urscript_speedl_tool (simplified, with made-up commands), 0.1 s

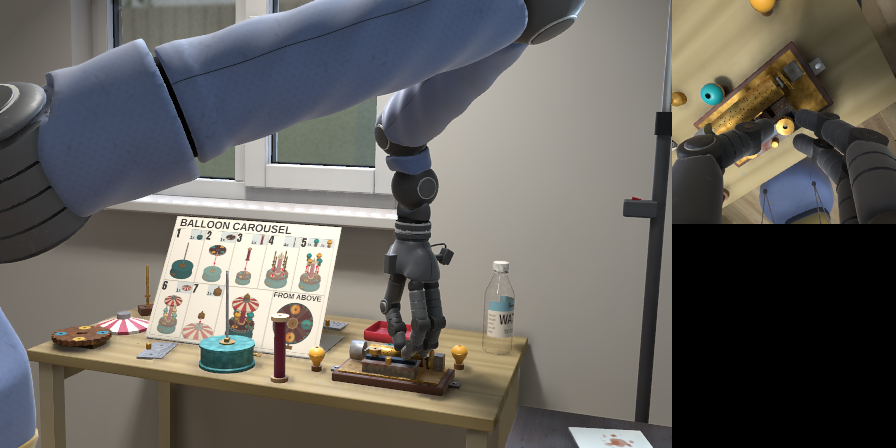R 129 371 1254, -1 100 1, 49 1 -87, 22, tips 0 -23 177, 15 21 178, -15 21 178. Camera 446, 0 14 99, 100 -2 0

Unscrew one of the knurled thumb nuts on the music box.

speedl(in_tool([0.000, 0.000, 0.000, -0.03, 0.03, 1.83]), a=5)
rq_move(219)
set_thumb([0.000, 0.000, 0.000])
set_index([0.000, 0.000, 0.000])
set_middle([0.000, 0.000, 0.000])
